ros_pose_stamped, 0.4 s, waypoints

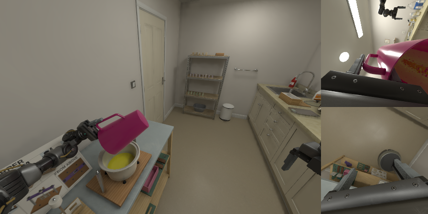R 431 -380 387, 0 0 -100, -92 -39 0, 110. L 584 406 392, 20 -89 41, 18 -38 -91, 55. Base. Head 11 27. Camera 140 18 756, 87 17 -45, 19 -98 0
right_pose: {position: {x: 0.4308, y: -0.3796, z: 0.3870}, orientation: {x: -0.833, y: 0.554, z: 0.001, w: 0.001}}
right_gripper: {position: 0.1100}
left_pose: {position: {x: 0.5844, y: 0.4056, z: 0.3925}, orientation: {x: -0.034, y: 0.542, z: -0.829, w: 0.131}}
left_gripper: {position: 0.0555}
base: {forward: 0.0000, left: 0.0000, turn_left: 0.000}
head: {pan: 0.193, tilt: 0.471}

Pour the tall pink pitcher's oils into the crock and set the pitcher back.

right_pose: {position: {x: 0.4305, y: -0.3796, z: 0.3868}, orientation: {x: -0.834, y: 0.551, z: -0.001, w: 0.000}}
left_pose: {position: {x: 0.5907, y: 0.3911, z: 0.3961}, orientation: {x: -0.038, y: 0.564, z: -0.815, w: 0.127}}
left_gripper: {position: 0.0464}
